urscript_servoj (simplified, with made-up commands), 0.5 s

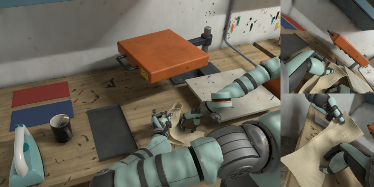R joints 86 22 -101 92 -146 35 -122, 422 118 18, -5 11 -99, 59 81 6, 24, tips 13 21 104, 18 57 106, 4 58 105. L joints 16 74 -52 124 115 37 19, 436 208 122, 46 -88 -10, -88 -47 11, 0, tips 13 -32 105, 18 -44 106, 3 -44 106. Torso joints 299. Camera -271 556 832, 75 -24 -61, -32 -95 -1
right: servoj([1.5064, 0.3798, -1.7632, 1.5981, -2.5456, 0.6053, -2.1346])
right: rq_move(179)
right: set_thumb([0.013, 0.021, 0.104])
right: set_index([0.018, 0.057, 0.106])
right: set_middle([0.004, 0.058, 0.105])
left: servoj([0.2856, 1.2867, -0.9038, 2.1726, 1.9989, 0.6393, 0.3237])
left: rq_move(255)
left: set_thumb([0.013, -0.032, 0.105])
left: set_index([0.018, -0.044, 0.106])
left: set_middle([0.003, -0.044, 0.106])
set_torso([0.299])

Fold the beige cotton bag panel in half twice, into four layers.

right: servoj([1.4984, 0.3773, -1.7636, 1.5946, -2.5552, 0.6049, -2.1319])
right: rq_move(178)
left: servoj([0.2763, 1.2801, -0.9097, 2.2022, 1.9761, 0.6842, 0.2477])
left: set_thumb([0.014, -0.044, 0.101])
left: set_index([0.017, -0.036, 0.103])
left: set_middle([0.004, -0.040, 0.104])
